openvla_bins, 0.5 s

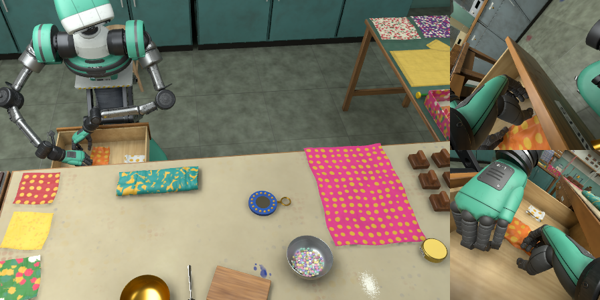R -677 69 1988, 6 52 85, 98 -19 5, 23, tips 15 28 124, 21 65 125, 4 66 125, -12 66 122, -28 68 109. L -692 -7 2056, 6 76 65, 99 -11 4, 23, tips 15 -28 124, 21 -65 126, 4 -65 125, -12 -66 122, -27 -68 109. Base. Camera 2270, 1 -66 -75

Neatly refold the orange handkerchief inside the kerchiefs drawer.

124 128 128 129 128 129 62 128 128 128 128 128 128 128 128 128 128 128 128 128 128 128 125 128 128 128 127 129 61 128 128 128 128 128 128 128 128 128 128 128 128 128 128 128 128 128 128
